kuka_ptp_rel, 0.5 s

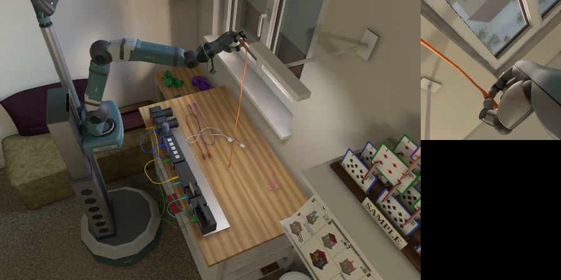R joints 14 9 91 -43 -80, 687 -193 1648, 56 -76 34, 62 65 43, 0, tips 18 36 106, 19 55 108, 6 45 63. Torso joints 758. Base. Camera 213 -1234 2351, 21 63 -75, 96 -28 4

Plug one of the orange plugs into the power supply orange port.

PTP_REL {A1 1.11, A2 1.65, A3 4.88, A4 -6.32, A5 -0.03}
SET_thumb({thumb_x -1.2, thumb_y -10.1, thumb_z 7.0})
SET_index({index_x -2.0, index_y 8.0, index_z 7.0})
SET_middle({middle_x 0.0, middle_y 0.0, middle_z -1.2})
